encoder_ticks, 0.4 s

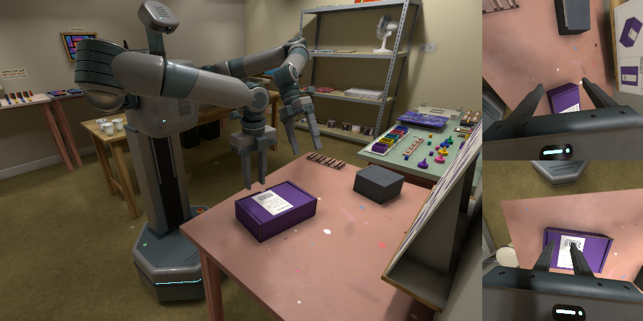R joints 110 21 -114 93 -72 72 82, 632 -78 126, 1 1 -100, 28 96 1, 40. L joints 111 39 -110 113 -105 62 -27, 676 150 171, 48 -14 -87, 83 -25 50, 100. Torso joints 613. Base. Camera 1040 -570 524, -61 65 -45, 74 67 -3
3298,2288,749,3107,1228,2869,2979,40,3308,2491,795,3332,855,2749,1739,100,613,0,0,2048

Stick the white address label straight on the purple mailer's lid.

3354,2464,754,3250,1226,2879,2943,40,3311,2489,787,3333,851,2743,1743,100,614,0,0,2048
